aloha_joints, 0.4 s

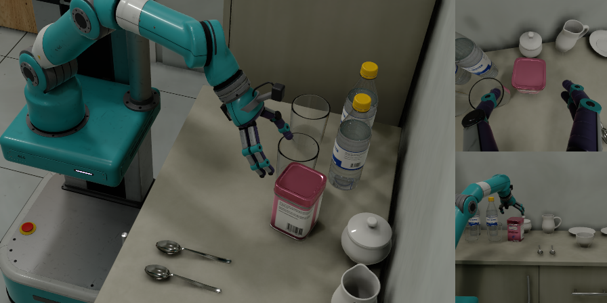R joints -66 34 51 -8 63 55, 280 561 166, 15 65 -74, 98 -17 5, 91, tips 0 -53 122, 10 52 123, -10 52 123. Torso joints 365. Camera 1118 676 990, -69 -17 -70, -27 96 4
[-1.148, 0.602, 0.892, -0.133, 1.091, 0.952, 0.86, 0.000, -0.053, 0.122, 0.010, 0.052, 0.123, -0.010, 0.052, 0.123, 0.365]

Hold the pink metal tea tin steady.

[-1.193, 0.603, 0.947, -0.188, 0.946, 1.227, 0.87, 0.000, -0.054, 0.123, 0.010, 0.053, 0.123, -0.010, 0.053, 0.123, 0.365]
